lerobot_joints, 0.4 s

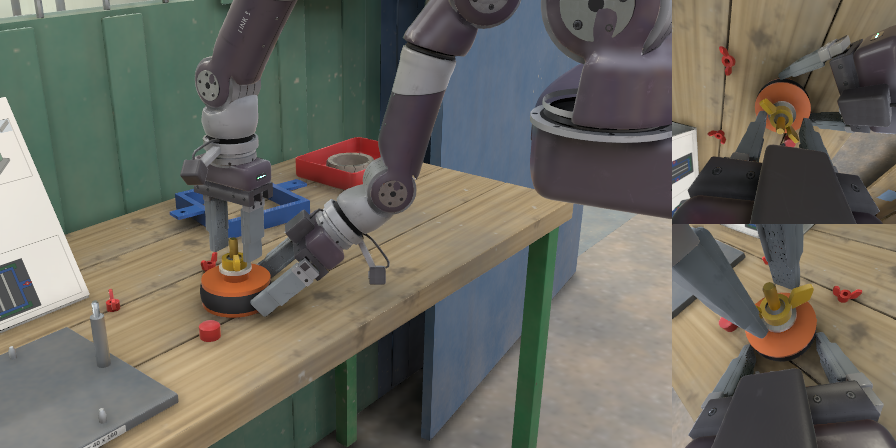R joints -35 56 63 44 1 -35 0, 501 117 821, 64 44 -63, 57 -82 0, 87. L joints -6 51 33 62 -1 32 -87, 528 138 886, 2 0 -100, -100 8 -2, 48. Torso joints 812. Base. Camera -71 905 1312, 46 -80 -38, -87 -50 -1
{"right_j1.pos": -35.0, "right_j2.pos": 56.3, "right_j3.pos": 63.1, "right_j4.pos": 44.4, "right_j5.pos": 0.7, "right_j6.pos": -34.7, "right_j7.pos": -0.5, "right_grip.pos": 93, "left_j1.pos": -6.5, "left_j2.pos": 50.7, "left_j3.pos": 33.4, "left_j4.pos": 62.0, "left_j5.pos": -0.7, "left_j6.pos": 32.4, "left_j7.pos": -87.2, "left_grip.pos": 51, "t1.pos": 811.5, "forward.pos": 0.0, "left.pos": 0.0, "turn_left.pos": 0.0}

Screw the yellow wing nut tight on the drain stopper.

{"right_j1.pos": -34.9, "right_j2.pos": 56.8, "right_j3.pos": 62.7, "right_j4.pos": 44.1, "right_j5.pos": 0.1, "right_j6.pos": -34.2, "right_j7.pos": -0.1, "right_grip.pos": 100, "left_j1.pos": -0.4, "left_j2.pos": 43.8, "left_j3.pos": 35.2, "left_j4.pos": 67.8, "left_j5.pos": -0.4, "left_j6.pos": 32.3, "left_j7.pos": -86.9, "left_grip.pos": 48, "t1.pos": 811.7, "forward.pos": 0.0, "left.pos": -0.1, "turn_left.pos": 0.0}
